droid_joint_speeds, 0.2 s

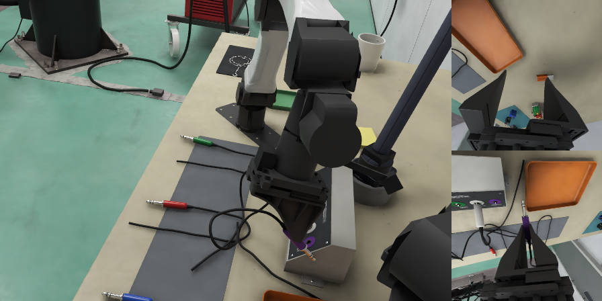R joints 57 27 72 68 102 91, 301 77 123, 30 7 -95, 54 81 23, 12. L joints 1 24 73 82 91 0, 398 298 129, 1 1 -100, 1 100 1, 75. Camera 671 328 582, -52 -60 -61, -80 60 9

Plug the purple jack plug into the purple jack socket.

[-0.07, -0.57, 0.88, -0.31, 0.00, -0.06, 0.98, 0.00, 0.00, 0.00, 0.00, 0.00, 0.00, 0.00]
